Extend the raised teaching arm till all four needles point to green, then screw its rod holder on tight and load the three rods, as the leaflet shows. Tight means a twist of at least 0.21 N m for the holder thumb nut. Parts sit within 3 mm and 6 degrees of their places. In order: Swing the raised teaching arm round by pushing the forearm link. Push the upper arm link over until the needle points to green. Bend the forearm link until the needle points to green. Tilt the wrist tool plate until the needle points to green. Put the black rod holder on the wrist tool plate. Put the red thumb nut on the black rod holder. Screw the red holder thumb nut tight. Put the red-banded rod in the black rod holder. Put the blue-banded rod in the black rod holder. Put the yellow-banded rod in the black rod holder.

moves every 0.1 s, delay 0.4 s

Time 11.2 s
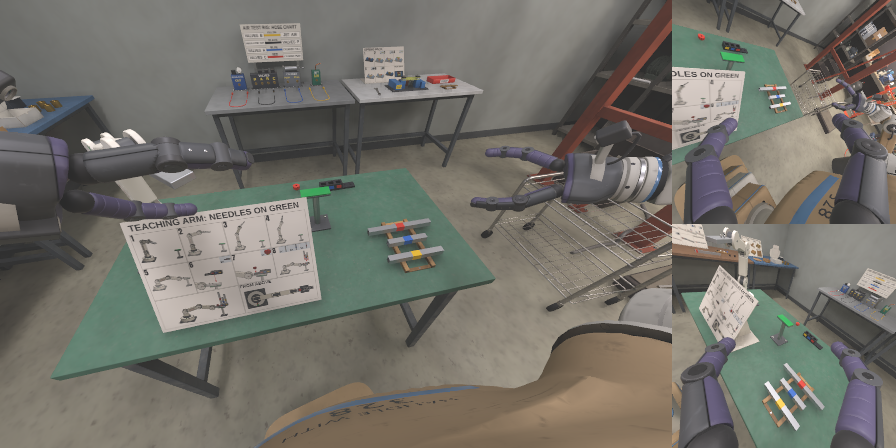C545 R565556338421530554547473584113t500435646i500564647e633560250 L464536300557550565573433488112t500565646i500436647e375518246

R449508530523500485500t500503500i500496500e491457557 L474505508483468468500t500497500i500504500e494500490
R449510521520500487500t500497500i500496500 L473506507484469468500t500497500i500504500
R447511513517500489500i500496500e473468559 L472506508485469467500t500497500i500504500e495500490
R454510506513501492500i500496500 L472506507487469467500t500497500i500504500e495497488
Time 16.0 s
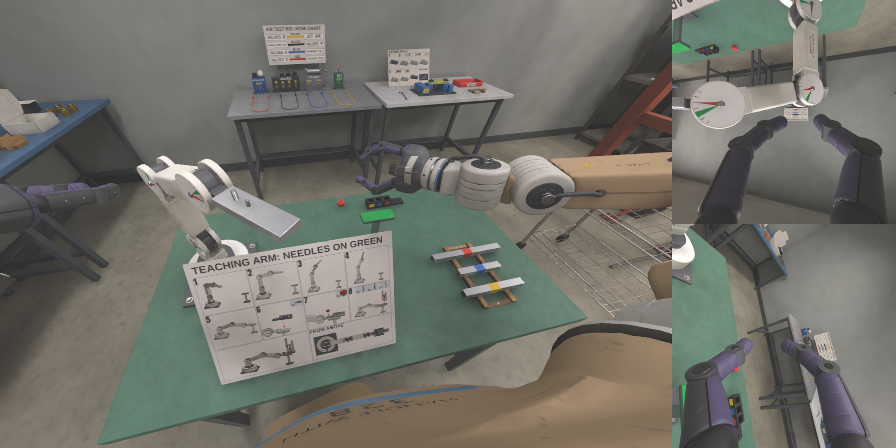C545 R517565365429520568517412544032t500455647i500504647e620536304 L420546313509547588400504508029t500542646i500496647e367518229

Rt500505500 Lt500495500
Rt500505500 Lt500495500
Rt500505500 Lt500495500
Rt500506500 Lt500494500
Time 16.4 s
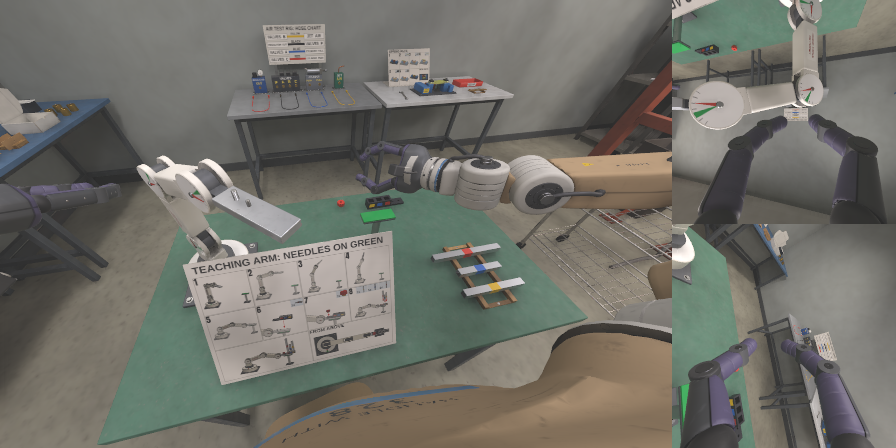C545 R517565365429521568517412544028t500460647i500504647e620536304 L420546313509547588400504508024t500537646i500496647e367519229

Rt500506500 Lt500495500
Rt500506500 Lt500494500
Rt500506500 Lt500494500
Rt500506500 Lt500494500
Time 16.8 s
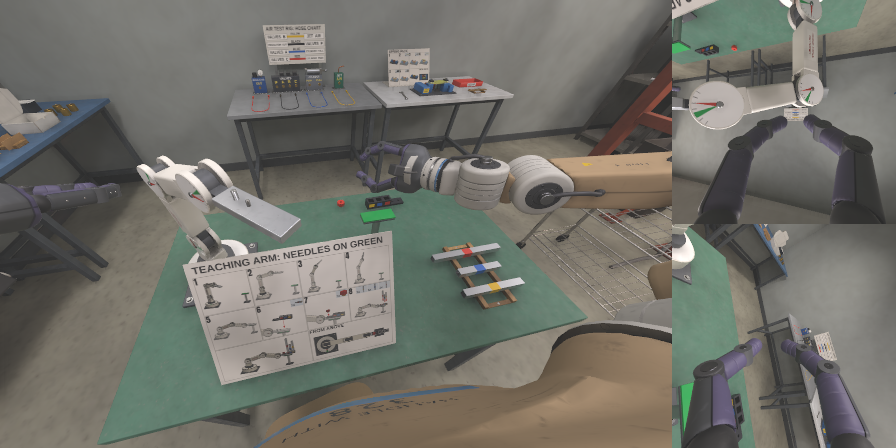C545 R517565365429521568517412544021t500466647i500504647e620536304 L420546313509547588400504508018t500531646i500496647e367519229

Rt500506500 Lt500494500
Rt500506500 Lt500494500
Rt500507500 L502501500497500499500t500494500
Rt500507500 L504506503492501498500t500494500e504492505
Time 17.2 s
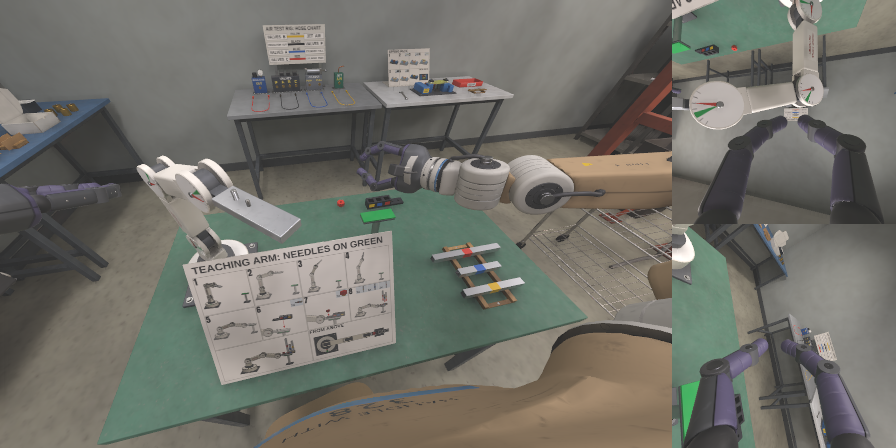C545 R517565365429521568517412544014t500474647i500504647e620536304 L420546313509547588400504508010t500523646i500496647e367519229

Rt500507500 L506510506487501497500t500494500e507489510
Rt500507500 L507513509483502497500t500494500e510491517
Rt500506500 L509514512482502496500t500494500e513493523
Rt500506500 L511513515483502496500t500494500e516489524
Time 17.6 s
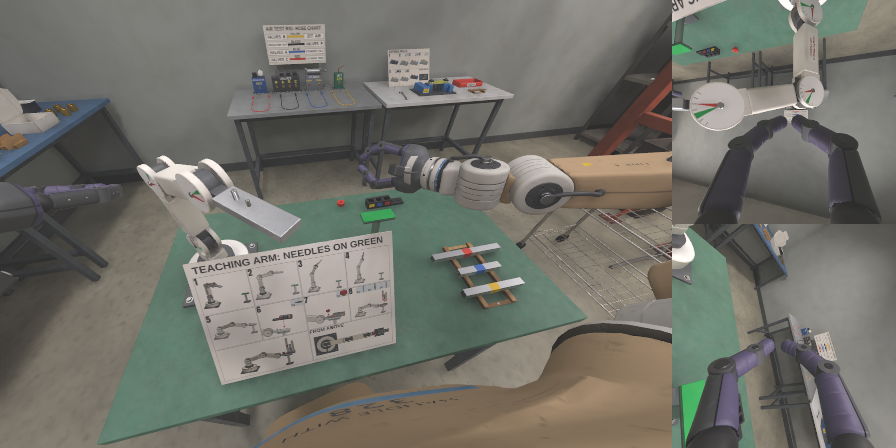C545 R517565365429521568517412544006t500482647i500504647e620536304 L421547314510550586400506508003t500516646i500496647e367518229

Rt500507500 L512510516487501497500t500496498i500504498e518489524
Rt500512494i500485492 L512503516t500486492i500521488e516493521
Rt500517491i500476486 L513499515499500500500t500478487i500532479
Rt500516490i500475485 L514498514t500471481i500540468
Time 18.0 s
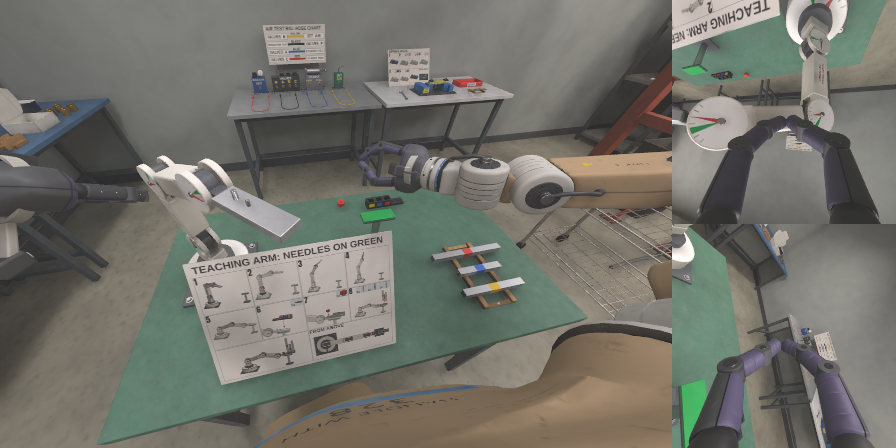C545 R517565365430521568517412544000t500489647i500504647e620536304 L424554318515569571401513508000t500510647i500495647e371514236

Rt500529481i500459468 L515499515
Ri500460468 L517498520i500538470
L516498523
L515498523
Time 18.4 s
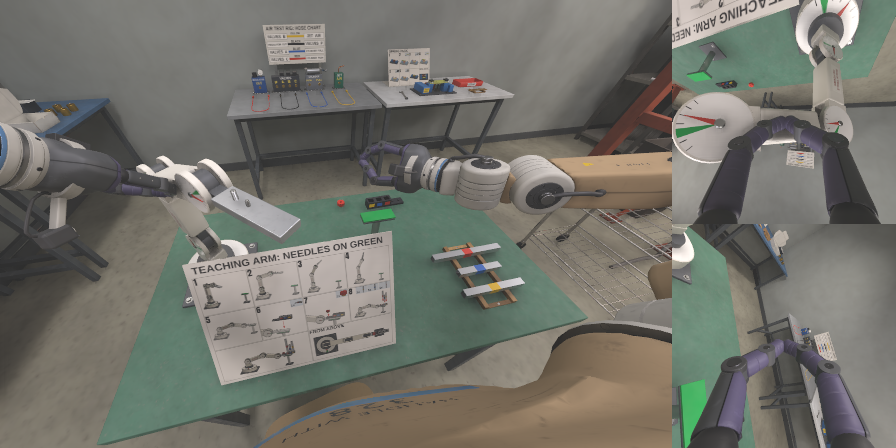C545 R517565365429521568517412544000t500493646i500504647e620536304 L429556325516575564401515508000t500508645i500498646e378510245

L512498522
L510498523
L507498521
L506498518
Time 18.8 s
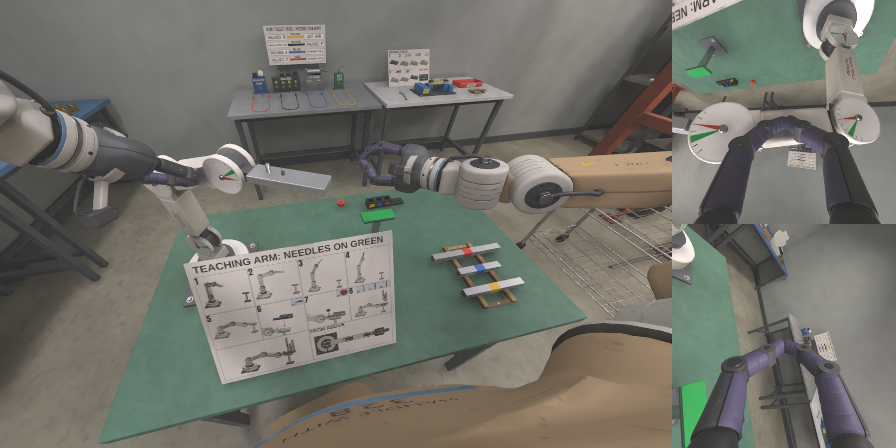C545 R516565366430521568517412544000t500494645i500504646e620536305 L435556334516575564401515508000t500507645i500498645e384509252

L504498512
L501498505
L499498500
Li500539469
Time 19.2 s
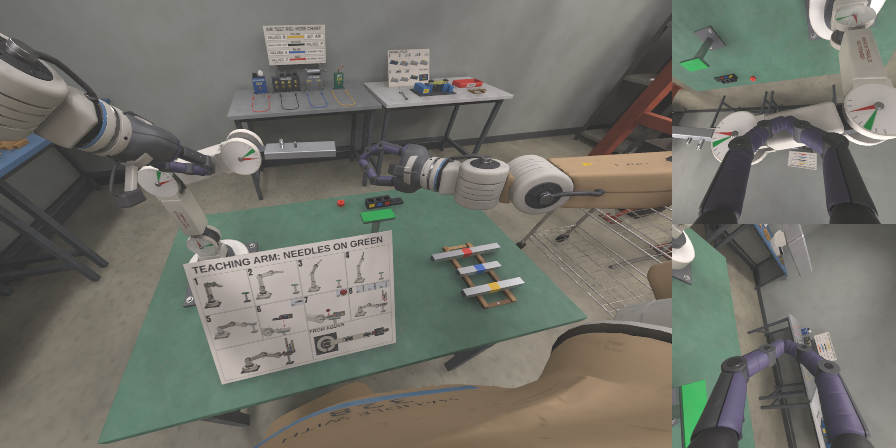C545 R516565366430521568517412544000t500494645i500504646e620536305 L439556342516575564401515508000t500507645i500497646e391509258

hold
R493498493499501502500 L495498491
R482498485498501506500 L489499479501500499500
R470496477498502509500 L476505472501500495500
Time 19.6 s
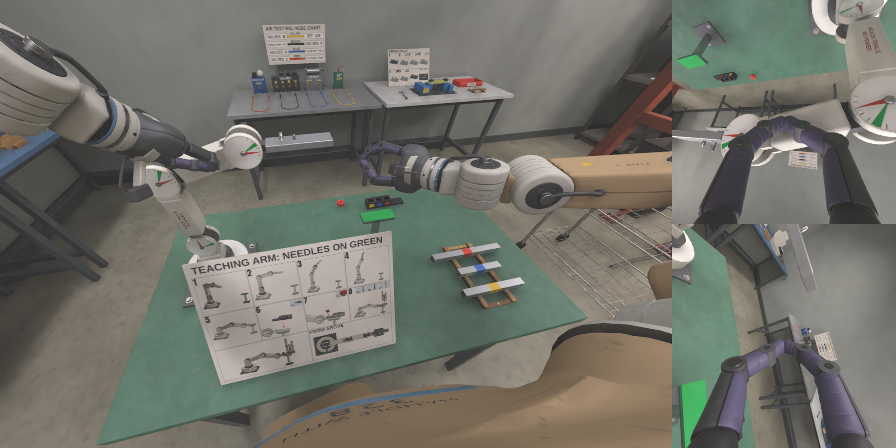C545 R516565365429521568517412544000t500494645i500504646e620536304 L439556344516575564401515508000t500507645i500497646e392510259

R461495470498503512500 L461513472501499489500
R455495467497503513500 L451520477502499484500e452535455
R453496467497503514500e432558535 L448524482502499482500
R452500470497503513500e417586519 L447526486502499481500
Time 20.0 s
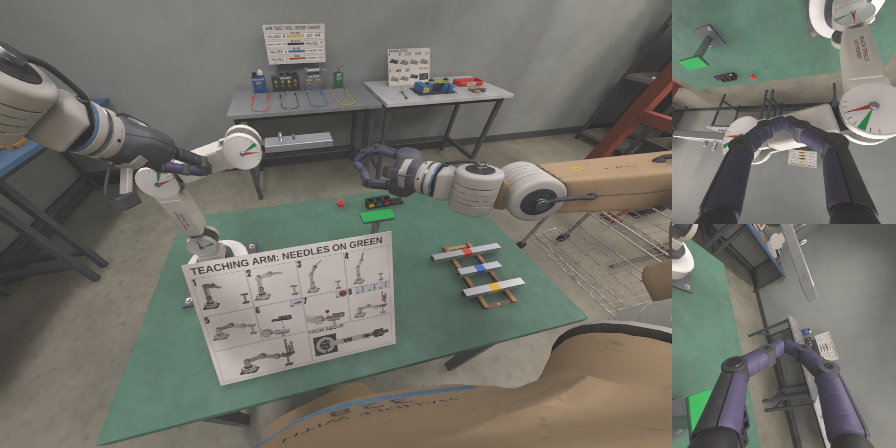C545 R511565362429518568523414546000t500494645i500504646e618536306 L436556339517574565402516508000t500507645i500497646e388510256

R452505475496504512500e412600494 L447527490503499481500
R452507481497505510500e420588473 L452526501503499482500
R451509485498505509500e432566464 L458527514502498484500
R449510491499503507500e445544464 L474523528502498489500
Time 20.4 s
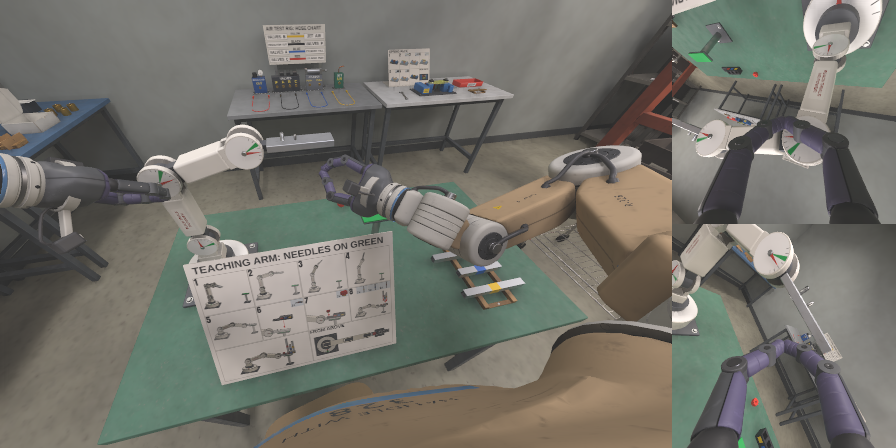C545 R492563348429508570539422549000t500494645i500504646e598549321 L417566331532566567408538506000t500507645i500497646e370523238

R449511496500502505500e456524474 L496516537
R451512503500501504500 L512509532
R451512511500501503500 L520502518
R458508518501500502500 L519498506500500501500
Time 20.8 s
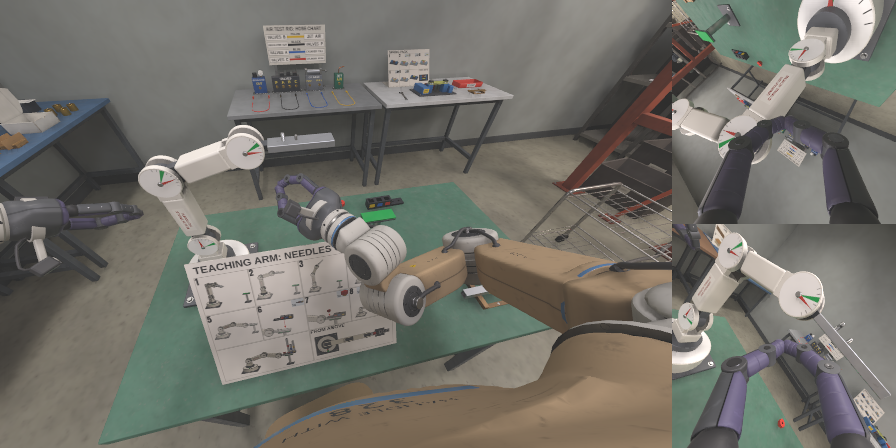C545 R471567341431503573551431552000t500494645i500504646e565585314 L397578334546554570420560506000t500507645i500497646e364537227

R467502525 L513496502499500502500
R481496524500499500500 L509496501499500502500
R493487516e497487511 L510496501499501502500
R500481507
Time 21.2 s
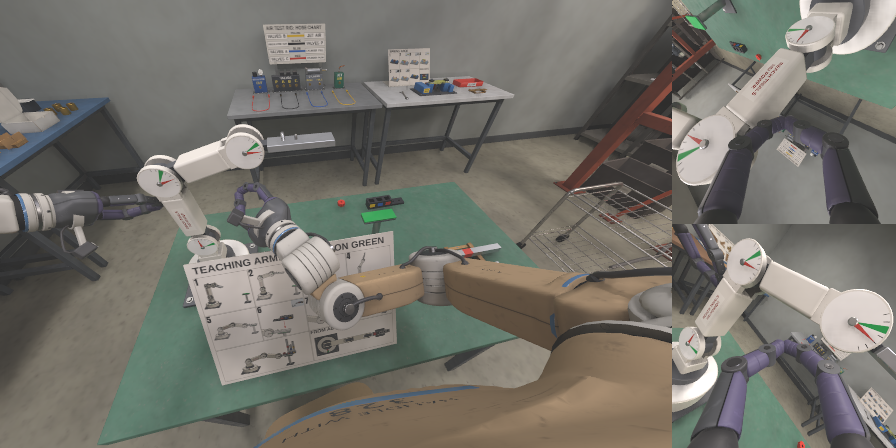C545 R449573344433501575556434551000t500494645i500504646e547590305 L401581345547553571421562507000t500507645i500497646e368540238

R503478502 Lt500472482
R502474500
R502466500
R500464499t500526484i500465473
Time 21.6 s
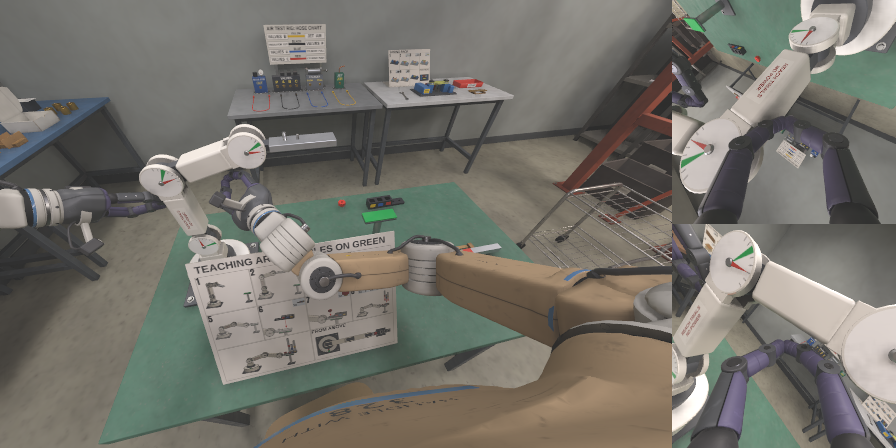C545 R441570353433500574556435550000t500494645i500504646e543586308 L403581346546555570420560506000t500507645i500498646e370539240

R499465499t500524485i500467475e489483508
R497466499i500468476e487482507 L509497501500500501500
R494467498t500527484i500466474
R490464496t500531481i500465471
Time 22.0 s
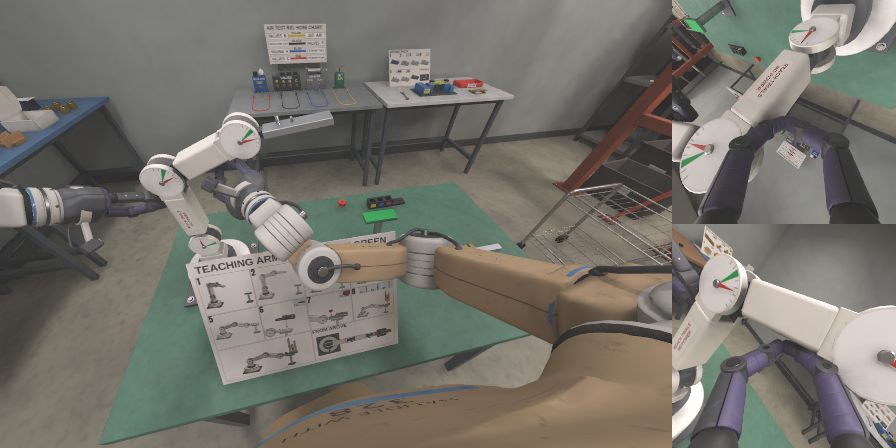C545 R441562352433500574557435551000t500493646i500502646e543583310 L404581345546555570420560506000t500507645i500498646e371539240

R486465493t500532480i500465471
R483467493i500465470 Li500536470
R483470493t500532480
R495475495
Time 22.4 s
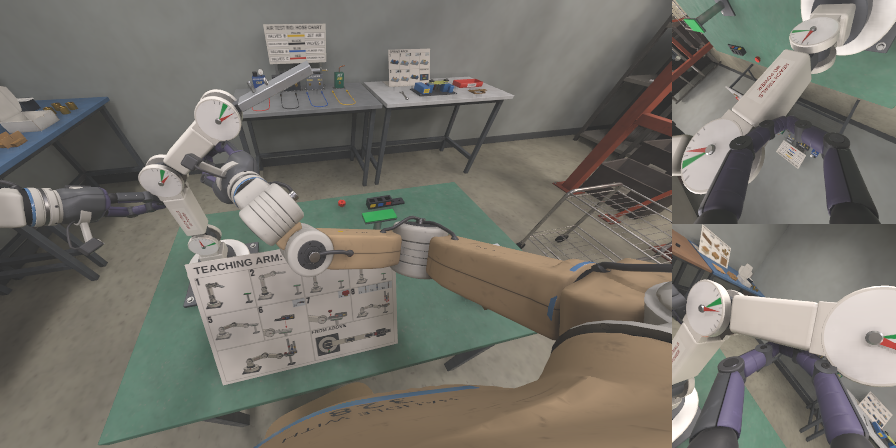C545 R438554353434502575556435551000t500490647i500499645e538578312 L403581345546555570420560506000t500509646i500500645e370539239

R512485498
R531492504502497501500e528510510 L511498502
R545493510502495499500i500462469e543515512
R545486511503492498500e543517507
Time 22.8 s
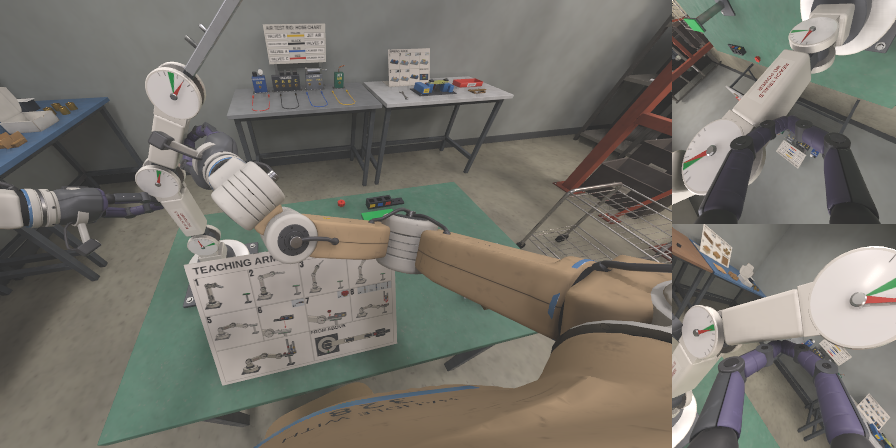C545 R433546352434502575555434551000t500492645i500501646e531573311 L403581345546555570420560506000t500509646i500500645e369539239

R536478508504490498500e528515499
R531474507505489497500e516507500
R530470507506487496500e515488512
R531465508507484495500e520469523
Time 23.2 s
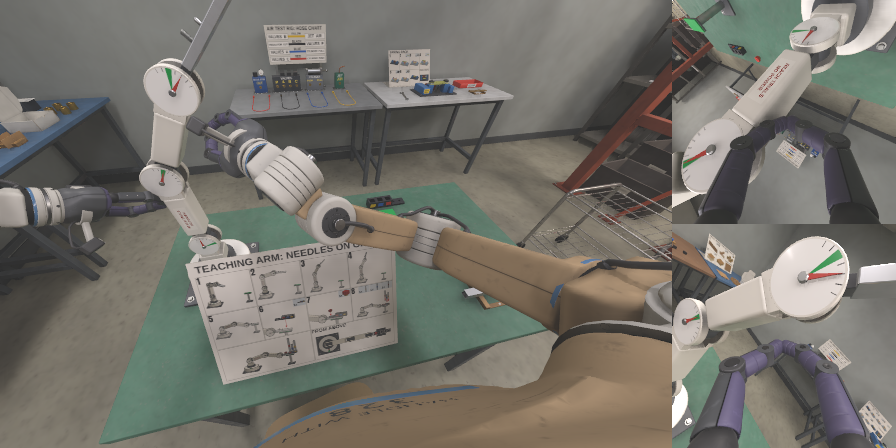C545 R446542354429501571552433552000t500492645i500502646e543576316 L404581346546555570420560506000t500509646i500500645e370539240

R532461509507482494500
R532457508507480494500
R529453506507480494500
R523452504507482496500
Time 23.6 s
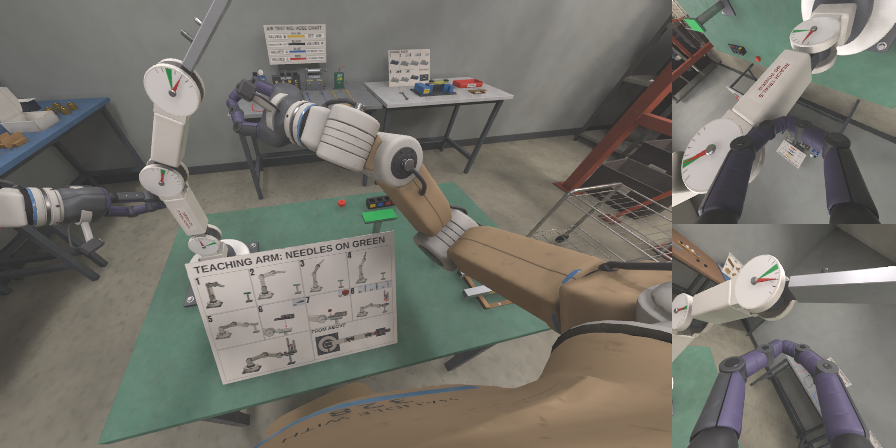C545 R459529357419498558540426554000t500492645i500502646e553578318 L404580346546555570420560506000t500509646i500500645e370539240

R511458502505487498500
R497468499504491498500
R488477496503494499500
R487482496
